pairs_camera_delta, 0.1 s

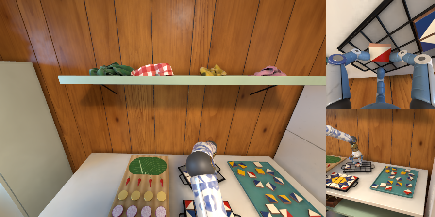R 302 437 830, 9 83 55, -72 -33 61, 41, tips 0 -34 134, 25 16 134, -19 11 131. Base. Camera 768, 0 -94 -35

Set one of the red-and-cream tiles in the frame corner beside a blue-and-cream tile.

position x=-36 y=-7 z=+16 rotation rx=+0.0 ry=-8.6 rz=-2.7 grip=-15 thumb thumb_x=+0 thumb_y=+5 thumb_z=-3 index index_x=-5 index_y=-8 index_z=-3 middle middle_x=+0 middle_y=+0 middle_z=+0 | base forward=+0 left=+0 turn_left=+0.0
